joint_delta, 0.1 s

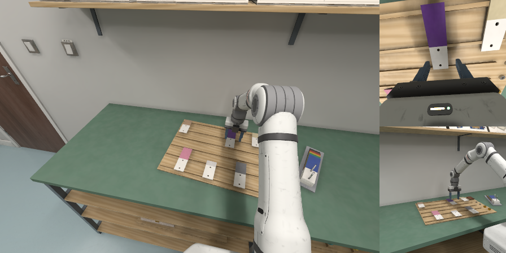R joints -5 46 81 0 53 12, 691 58 62, 0 0 -100, -12 -99 0, 65. Torso joints 507. Base. Camera 8 167 697, 75 15 -65, 19 -98 0

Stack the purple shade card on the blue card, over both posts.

R492513490498497503500
